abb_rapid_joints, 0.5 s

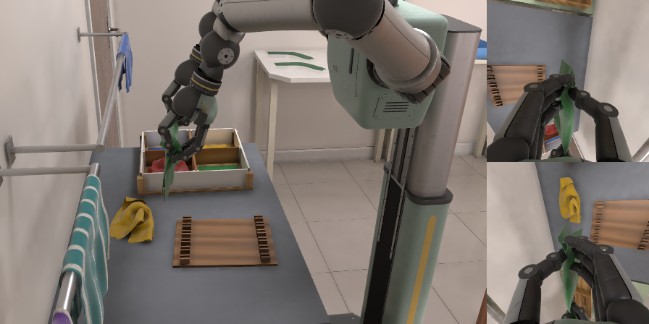R joints 127 8 -112 107 -67 7 10, 543 7 340, 40 -1 -92, -92 4 -40, 0, tips 0 -8 143, 23 3 145, 0 10 148, -23 3 144. L joints 129 41 -118 120 -68 1 -17, 552 196 338, 39 -1 -92, 92 -5 39, 0, tips 0 9 143, 23 -1 145, 0 -9 147, -23 -2 145. Torso joints 802. Base. Camera 571 1188 800, -15 -89 -44, -99 15 3
T_ROB_R: MoveAbsJ [126.7,7.9,-112.2,106.9,-67.2,6.6,10.2], vmax, fine, tool0;
T_ROB_R: g_MoveTo 0.0;
T_ROB_R: Set_thumb [0.0,-7.6,142.9];
T_ROB_R: Set_index [23.0,3.3,145.2];
T_ROB_R: Set_middle [0.0,9.6,147.5];
T_ROB_R: Set_ring [-23.0,3.4,144.5];
T_ROB_L: MoveAbsJ [128.6,41.1,-118.1,120.2,-68.4,1.3,-16.6], vmax, fine, tool0;
T_ROB_L: g_MoveTo 0.3;
T_ROB_L: Set_thumb [0.0,9.0,143.0];
T_ROB_L: Set_index [23.0,-0.7,144.6];
T_ROB_L: Set_middle [0.0,-9.0,146.8];
T_ROB_L: Set_ring [-23.0,-2.0,145.0];
Set_torso [802.3];
Set_base [0.0,0.0,0.0];

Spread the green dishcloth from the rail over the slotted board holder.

T_ROB_R: MoveAbsJ [122.6,9.2,-115.9,109.8,-64.1,2.5,11.9], vmax, fine, tool0;
T_ROB_R: g_MoveTo 0.2;
T_ROB_R: Set_thumb [0.0,-4.2,140.9];
T_ROB_R: Set_index [23.0,3.3,145.5];
T_ROB_R: Set_middle [0.0,1.7,144.4];
T_ROB_R: Set_ring [-23.0,3.2,144.3];
T_ROB_L: MoveAbsJ [122.2,38.2,-119.1,119.9,-65.7,-2.9,-15.3], vmax, fine, tool0;
T_ROB_L: Set_thumb [0.0,6.0,141.7];
T_ROB_L: Set_index [23.0,-0.8,145.2];
T_ROB_L: Set_middle [0.0,-3.6,144.5];
T_ROB_L: Set_ring [-23.0,-1.7,144.6];
